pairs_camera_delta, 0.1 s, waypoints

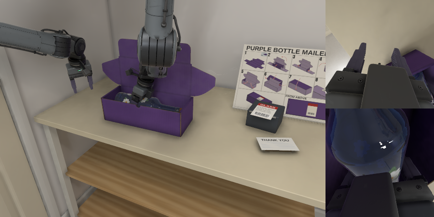R -111 -6 1102, -29 77 57, -41 44 -80, 78. L -355 -93 1115, -5 74 67, 90 -26 36, 60. Base. Camera 567, -3 -88 -47

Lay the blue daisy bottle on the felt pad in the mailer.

R: position x=+1 y=+12 z=+7 rotation rx=+0.1 ry=+0.1 rz=-0.1 grip=-10 | L: position x=+0 y=+0 z=+0 | base forward=+0 left=-1 turn_left=+0.0
